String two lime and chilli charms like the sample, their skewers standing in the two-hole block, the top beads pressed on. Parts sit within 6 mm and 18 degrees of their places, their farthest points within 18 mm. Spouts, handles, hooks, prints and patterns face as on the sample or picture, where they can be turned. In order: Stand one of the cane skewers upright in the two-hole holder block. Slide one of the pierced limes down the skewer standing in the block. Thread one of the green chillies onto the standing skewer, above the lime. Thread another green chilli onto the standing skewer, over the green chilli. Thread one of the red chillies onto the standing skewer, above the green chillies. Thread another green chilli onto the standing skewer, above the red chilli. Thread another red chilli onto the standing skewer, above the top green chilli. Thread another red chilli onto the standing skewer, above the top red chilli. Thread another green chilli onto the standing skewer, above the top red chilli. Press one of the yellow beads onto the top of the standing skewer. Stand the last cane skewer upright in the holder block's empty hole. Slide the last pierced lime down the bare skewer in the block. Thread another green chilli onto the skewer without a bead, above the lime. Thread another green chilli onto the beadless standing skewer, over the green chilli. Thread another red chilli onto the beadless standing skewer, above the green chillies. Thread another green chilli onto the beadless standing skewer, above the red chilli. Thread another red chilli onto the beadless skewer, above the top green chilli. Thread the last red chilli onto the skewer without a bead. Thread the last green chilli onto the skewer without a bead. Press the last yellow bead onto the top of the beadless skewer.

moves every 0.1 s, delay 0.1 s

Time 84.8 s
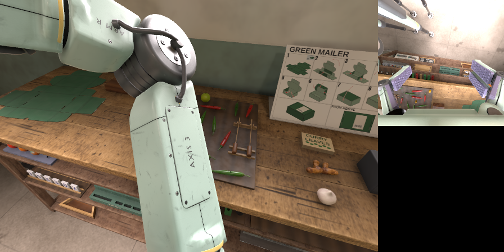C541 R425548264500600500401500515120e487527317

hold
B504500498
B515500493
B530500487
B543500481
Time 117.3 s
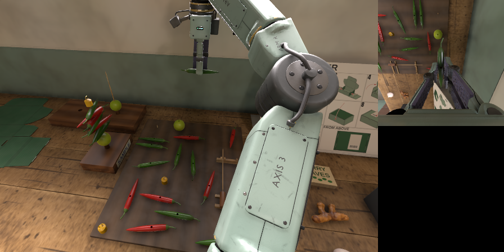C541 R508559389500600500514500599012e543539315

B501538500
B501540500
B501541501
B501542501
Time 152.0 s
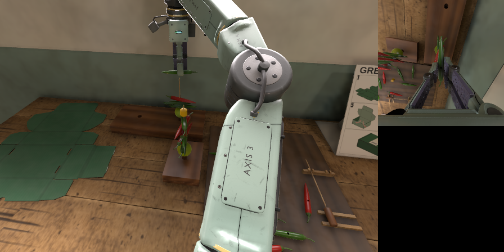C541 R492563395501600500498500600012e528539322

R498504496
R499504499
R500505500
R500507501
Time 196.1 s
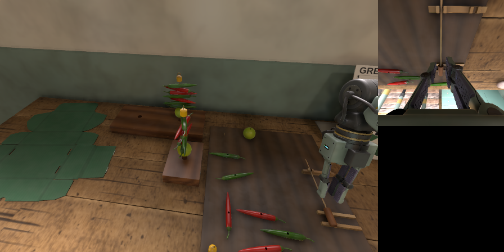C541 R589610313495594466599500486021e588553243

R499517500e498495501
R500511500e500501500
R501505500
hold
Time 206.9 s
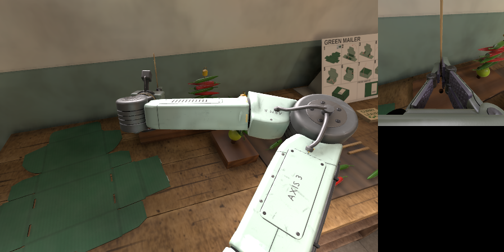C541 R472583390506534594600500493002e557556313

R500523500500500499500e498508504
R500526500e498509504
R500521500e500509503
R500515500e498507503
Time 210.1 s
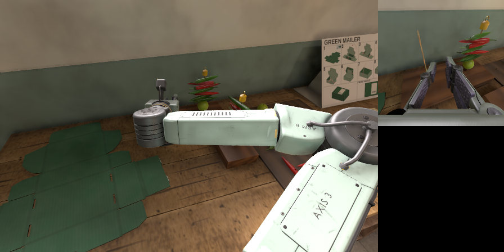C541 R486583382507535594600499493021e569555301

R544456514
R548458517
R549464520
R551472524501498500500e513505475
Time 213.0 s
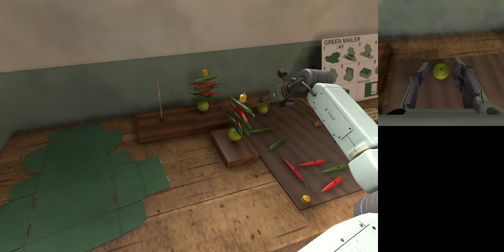C541 R580606413487571570598500519052e585577281

R500520500
R500513500
R500506500
hold
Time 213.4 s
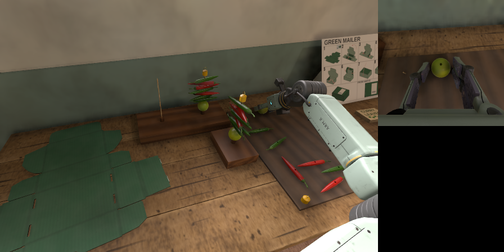C541 R580615413487570570598500519052e585581281

R500500500500500500483
hold
hold
hold
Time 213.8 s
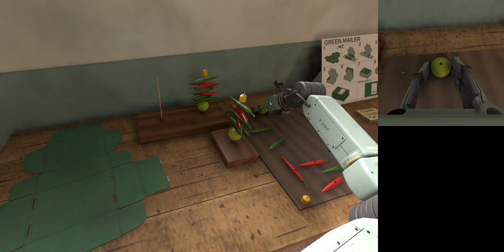C541 R580615413487570570598500519046e585581281

hold
hold
R500500500500500500494
hold
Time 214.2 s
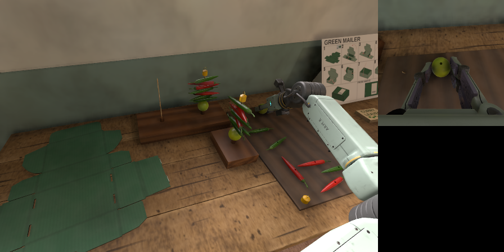C541 R580615413487571570598500519040e585581281

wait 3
R500494500
R500486500
R499472499
R496461498
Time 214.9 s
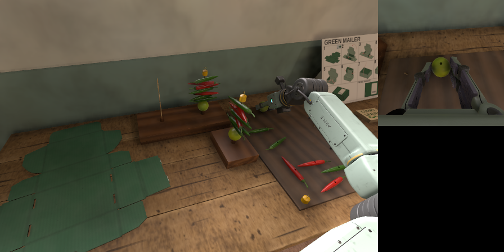C541 R580611413487571570598500519039e585580281

R486452496
R474449493501500500500
R465452490
R458456487
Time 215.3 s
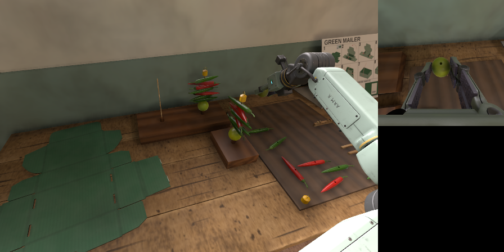C541 R572590411487570570598499518039e584569280

R456460487500500501500
R455460486500501501500
R454460486
R454462485500501500500
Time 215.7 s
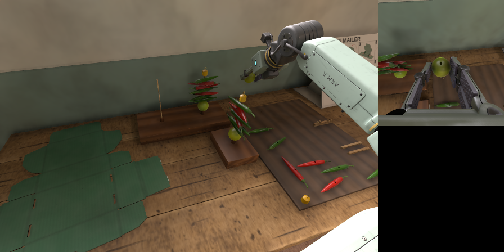C541 R553572405488570571599500517039e583556278

R452464485500501500500e490480505
R449467485500502500500e491493514
R448474487e489496519
R444480488500502501500e487498524
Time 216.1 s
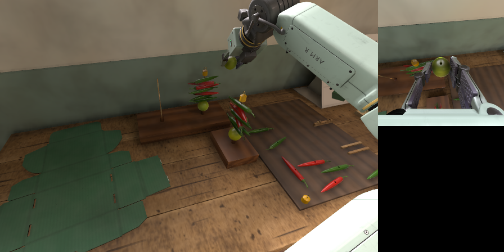C541 R531557398490569571599500514039e578547280

R442488490e484499528
R440495493500502500500e481499531
R439501495499502500500e476499535
R441505497498501500500e473501536
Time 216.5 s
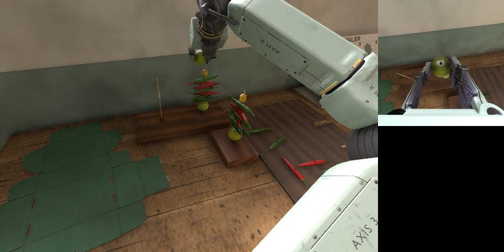C541 R505552394492570571599500511039e571546291

R448508500e473499531
R453510502e473503530
R459511504500500500500e475509529
R464512506e476507525
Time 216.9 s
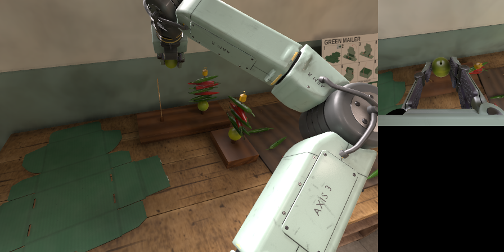C541 R483556394493571570599500511039e560546306

R473509505e482501515
R482506503e488500509
hold
R498501501
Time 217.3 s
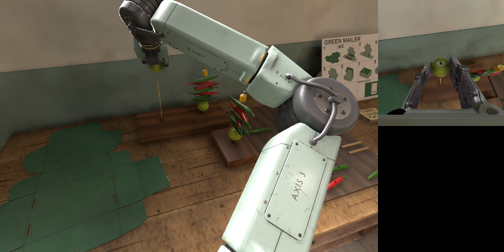C541 R472560396493571570599500510039e552548313

R500500500
hold
R500500499
R501500496501500501500
R501500492501501502500
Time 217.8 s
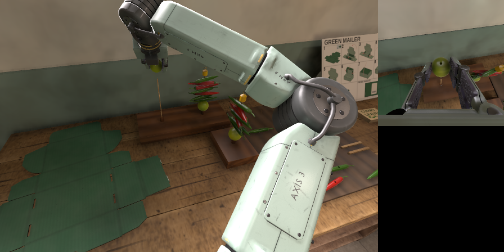C541 R472560396493571570599500511039e552548314

R502501490
R501502489500500500500
R501503492
R501503494
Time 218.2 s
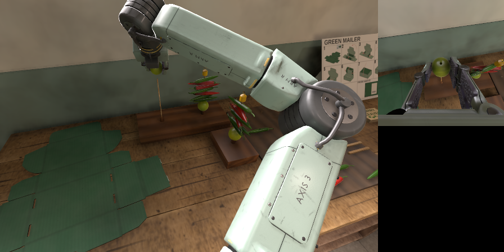C541 R473560392492570571599502510039e554549312

R501503498
R500504499
R499506500
R499507500
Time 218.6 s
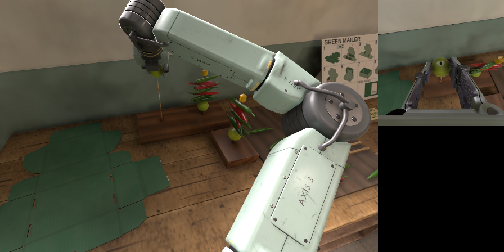C541 R473562391492570571599501510039e555549311

R500510500
R501514500
R500519500
R500525500
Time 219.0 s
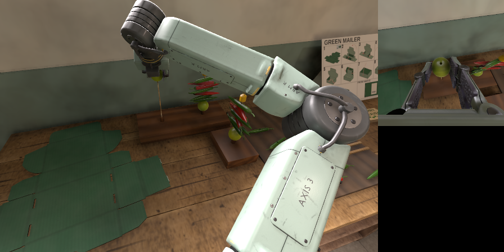C541 R473566391492570571600501510039e556551311

R500530501
R500534501
R500536501
R500536500
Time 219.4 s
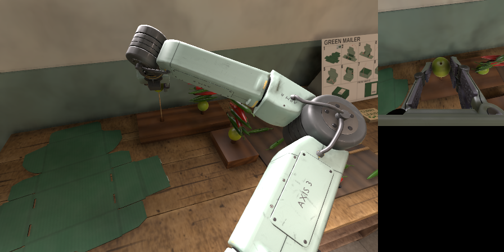C541 R473577391492569571599501510039e558556312

R500536500
R500536500
R500534500
R500532500
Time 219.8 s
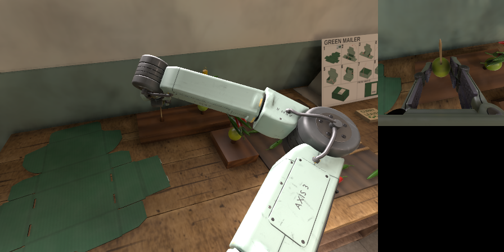C541 R473591391492569571599501510039e560563312

R500527500
R500522500
R500516500
R500511500
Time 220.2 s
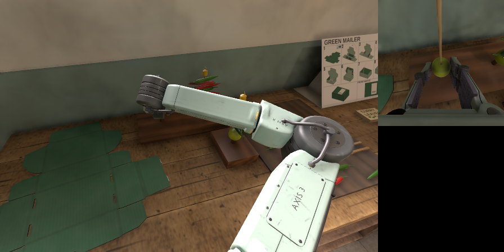C541 R473601391492570571599501510039e561568313

R500507500
hold
hold
R500502500500500500512
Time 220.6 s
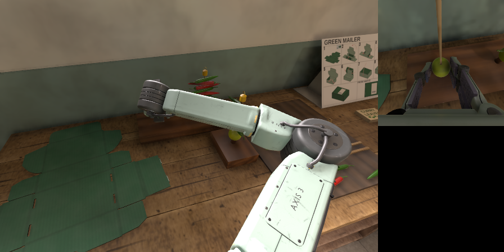C541 R473604391492570571599501510039e561570313

hold
hold
hold
hold
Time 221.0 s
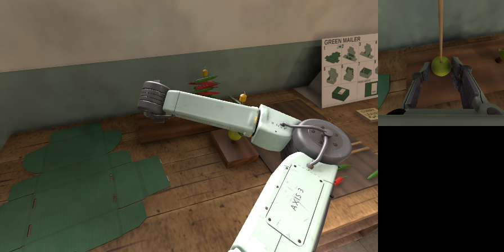C541 R473604391492570571599501510050e561570313

hold
hold
R501496495
R502490489
R504482480
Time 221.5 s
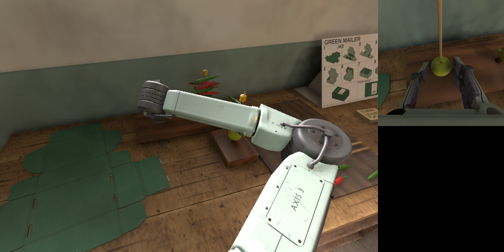C541 R473604390492570571599501510052e562569312

R506475474499500500500
R511474477494502499500
R516477486489504498500
R521479495484506498500
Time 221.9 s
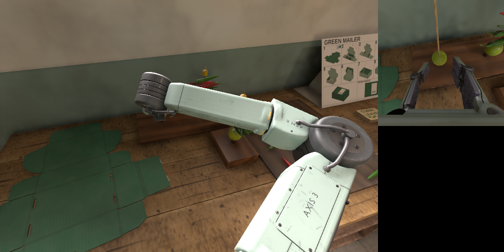C541 R476594381493572569600501509052e565564308

R525479501480508498469
R527479504479508499500
R527480505479508500500
R528480506479509501500
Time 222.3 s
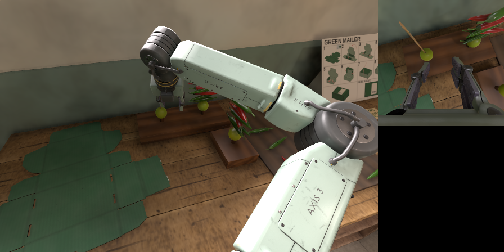C541 R487585380501588547600500498046e562556308

R529479507480509501500
R532478507482509502500
R536476507485510502500
R544474508492512501500
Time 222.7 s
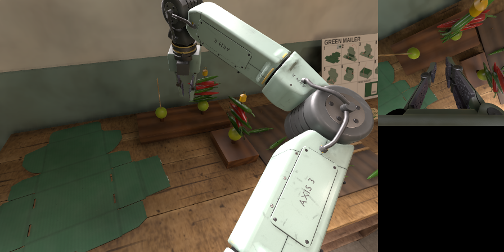C541 R502574383502599516599501483021e555548311

R551472509497514500500
R558474508499517500500
R559482505500519499500e507493489
R562495499501520499500
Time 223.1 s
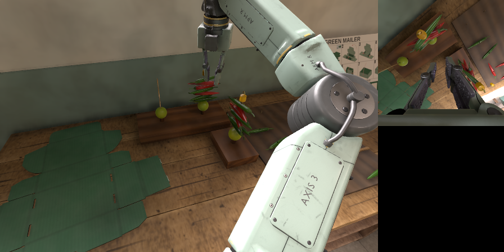C541 R521564386503600509594500465021e555544308

R561509493501520499500
R556523487500518499500
R551534484500516499500e531512472
R545541481500515500500e531511467
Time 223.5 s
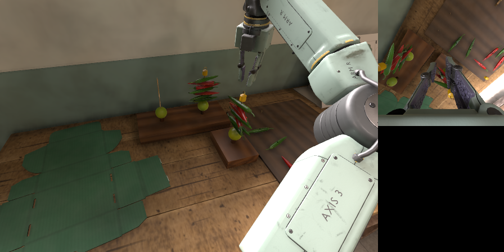C541 R547566383506599508579500439021e565545300

R541543479499515501500
R534541481496514504500
R528539484493512508500e513513484
R524538486495507506500e511509484
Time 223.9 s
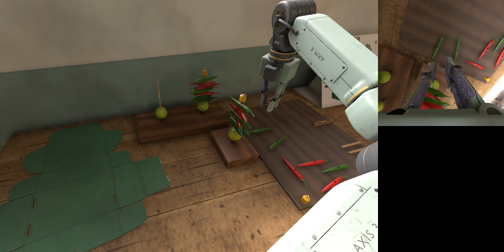C541 R565585375505600504563500423021e577553288

R522536486
R518536487
R516535489
R511527492
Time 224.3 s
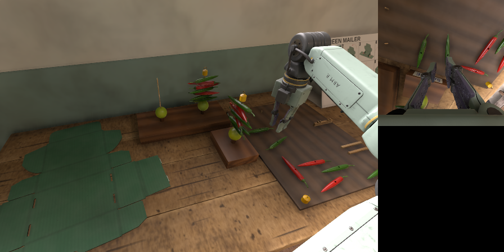C541 R575601368500600500558500419021e582558280

R508517494
R503507497
R501502499
hold
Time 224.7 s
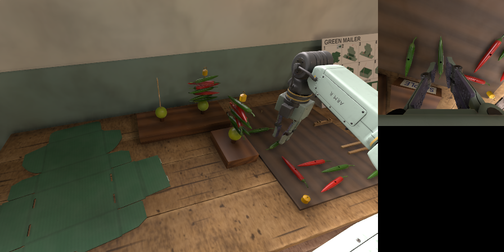C541 R579610366500600500559500419021e585562277

hold
R500504500
R499508500
R499513500
R500515500
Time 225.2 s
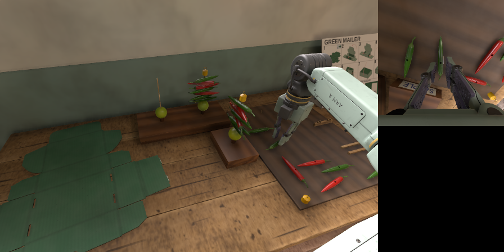C541 R578611366500600500559500419021e585563277

R501513500
R500509500
hold
hold
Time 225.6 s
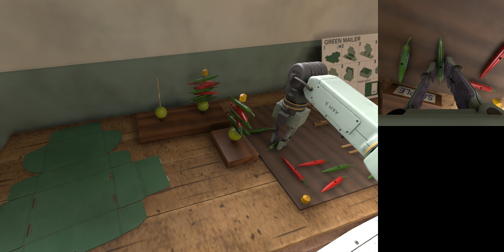C541 R578617366500600500559500419021e585566276

R500500500500500500488
hold
hold
hold
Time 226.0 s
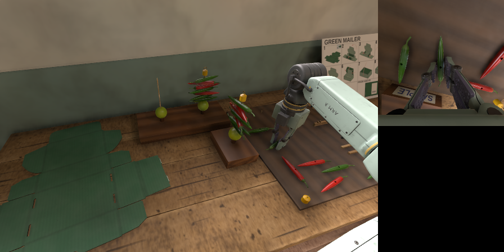C541 R578617366500600500559500419015e586566276

hold
hold
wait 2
R500494500
R500486500
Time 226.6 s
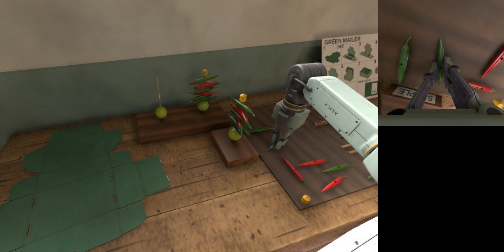C541 R578617366500600500559500419012e586566276

R499474501
R499462504
R497452509500501501500
R494447515499503501500
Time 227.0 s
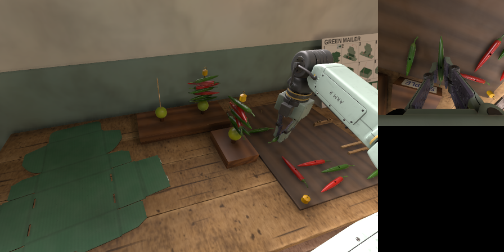C541 R578606366500600500559500419012e584560278

R491445522499504500500
R488446526500505500500
R483449526500505500500
R476452525500506500500
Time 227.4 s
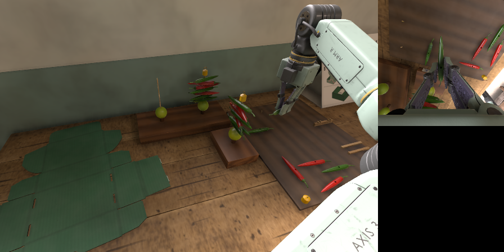C541 R575583375498600499554500416012e574549289

R464460520501506499500
R453469514501506499500
R446479508500506499500
R441487505500506500500
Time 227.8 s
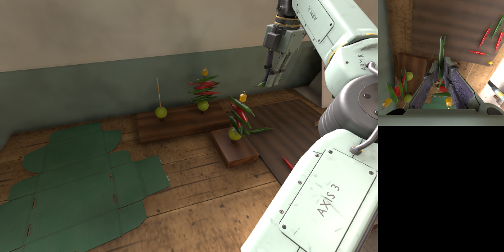C541 R560565384499600500546500411012e560540301

R440494501500505501500
R439498498500504501500
R440500496500503501500
R439501496500503501500e487499511
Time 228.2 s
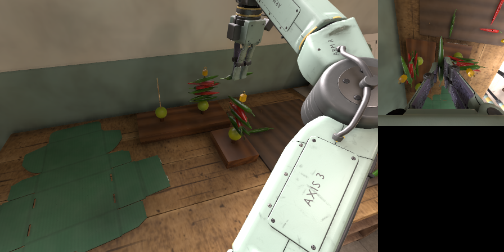C541 R534561384499600500539500408012e554536304

R439502495500503500500
R441501496499503500500
R439499496499504501500
R442497498500505501500
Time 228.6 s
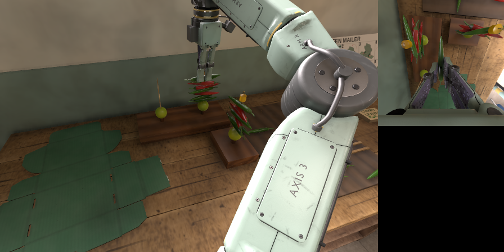C541 R506562383500600499535500406012e547535309

R446495502501504500500
R454494507501503499500
R461500512
R467506514
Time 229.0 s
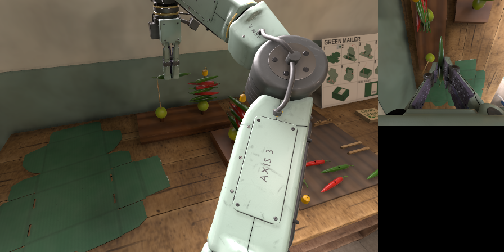C541 R483560383500600500529500404012e532533316

R477507512
R485506508
R494503504
hold
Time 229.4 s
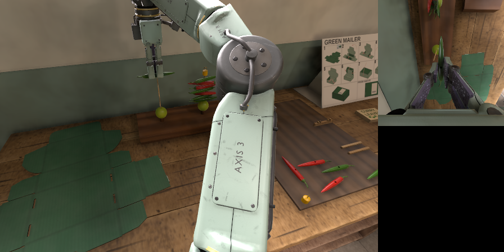C541 R472562388500600500529500404012e522534321

R500500500
hold
R500500501
R501500506
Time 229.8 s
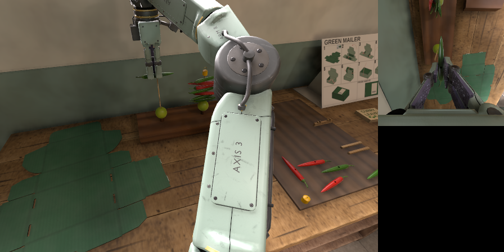C541 R472563389500600500529500404012e522535321

R502501510
R502502509
R501503507
R501503504
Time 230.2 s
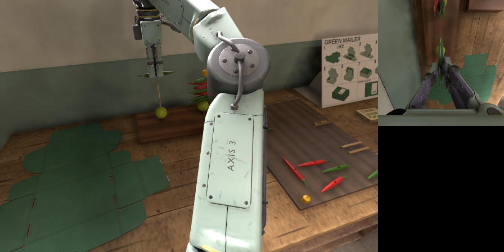C541 R472563392500600500529500404012e519536322

R501503501
R500505500
R500507500
R500510500
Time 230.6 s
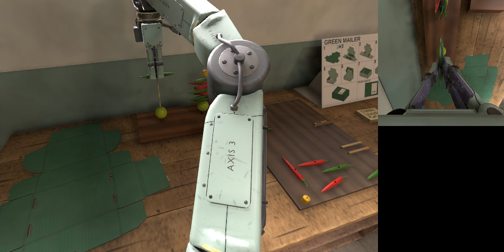C541 R472565393500600500529500404012e519536322

R500513500
R500518500499500500500
R500522500
R500527501
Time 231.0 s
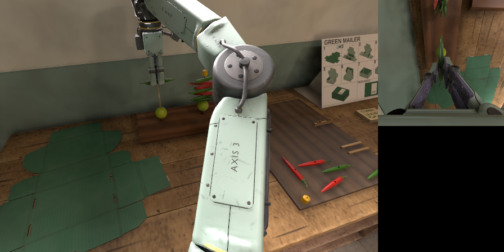C541 R472572393500600500529500404012e522539323

R500530501
R500530500
R500528500
R500524500
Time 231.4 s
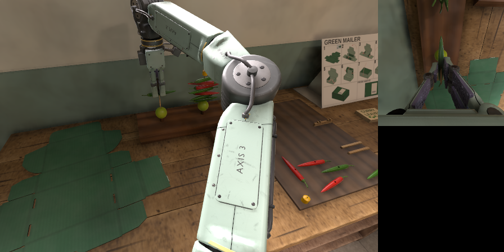C541 R472583393500600500529500404012e526543324

R500519500
R501514500
R500509500
hold
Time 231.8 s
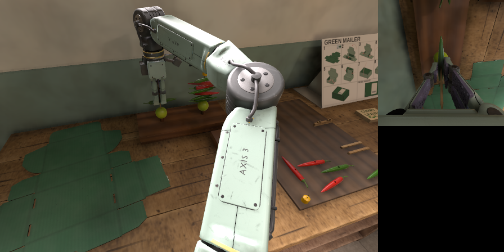C541 R473590393500600499529499404012e529546325

hold
hold
R500500500500500500510
R500500500500500500509
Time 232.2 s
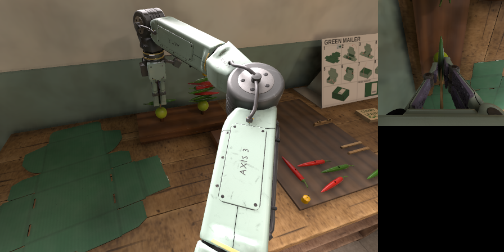C541 R472591393500600499529499404012e529547325

hold
hold
R500497500
R501491501
